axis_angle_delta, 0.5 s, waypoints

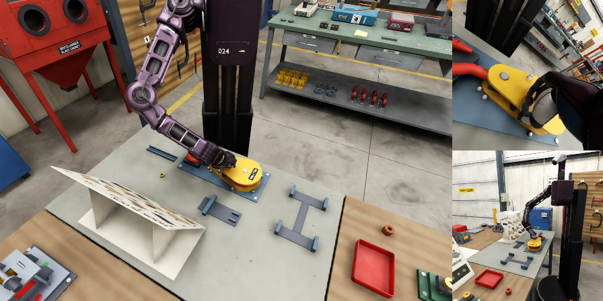R 301 -28 62, 0 0 -100, -73 69 0, 7, tips 15 26 90, 15 53 91, 5 37 60, -8 34 53, -18 33 48. Base. Camera 918 -58 787, -70 4 -71, 4 100 2

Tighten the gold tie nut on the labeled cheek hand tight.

position: -0.1 0.0 0.0; rotation: 0.00 0.00 -1.00 58.7; gripper: 0.0; thumb: 0.2 1.8 -1.0; index: 0.4 -1.9 -1.0; middle: 0.0 0.0 -0.5; ring: 0.0 0.0 -0.3; little: 0.1 0.1 -0.3
base: 0.0 0.0 0.0
